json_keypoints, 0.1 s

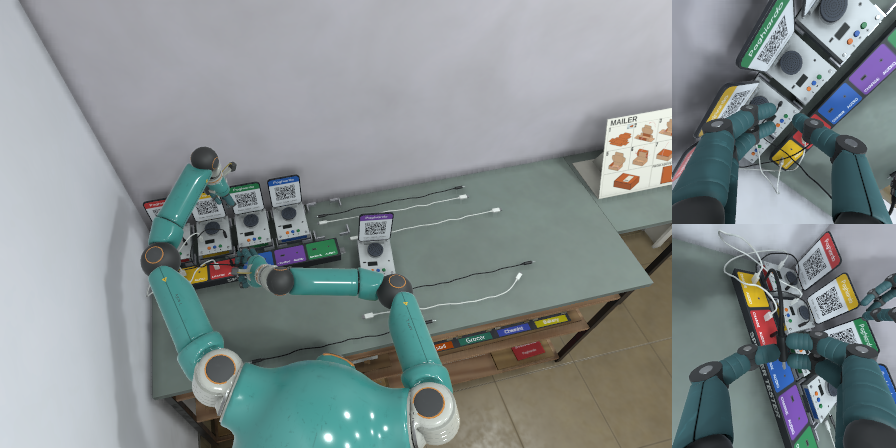R 447 329 187, 45 71 -55, 76 1 64, 5, tips 0 -13 129, 12 10 130, -12 10 130. L 635 422 235, 18 2 -98, -53 -84 -11, 17, tips 0 18 145, 12 -17 146, -12 -16 146. Base. Camera -235 -91 1388, 59 11 -80, 16 -99 -1
{"right": {"points": [392.5, 243.9, 252.2, 436.9, 328.6, 178.5, 456.3, 328.8, 194.9], "thumb": [0.0, -12.5, 128.9], "index": [11.5, 9.8, 130.0], "middle": [-11.5, 10.0, 130.1]}, "left": {"points": [614.0, 419.4, 353.6, 625.2, 406.1, 233.4, 644.9, 437.4, 237.5], "thumb": [0.0, 17.8, 145.2], "index": [11.5, -16.5, 146.2], "middle": [-11.5, -16.5, 146.3]}, "base": [0.0, 0.0, 0.000]}

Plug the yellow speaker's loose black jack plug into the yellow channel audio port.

{"right": {"points": [392.5, 243.9, 252.2, 439.0, 328.5, 180.3, 454.3, 328.7, 193.2], "thumb": [0.0, -7.6, 126.5], "index": [11.5, 5.0, 127.2], "middle": [-11.5, 5.1, 127.3]}, "left": {"points": [608.7, 430.4, 371.4, 622.3, 402.7, 253.9, 638.8, 436.8, 253.9], "thumb": [0.0, 18.1, 145.3], "index": [11.5, -17.2, 146.2], "middle": [-11.5, -17.1, 146.2]}, "base": [0.1, -0.1, 0.000]}
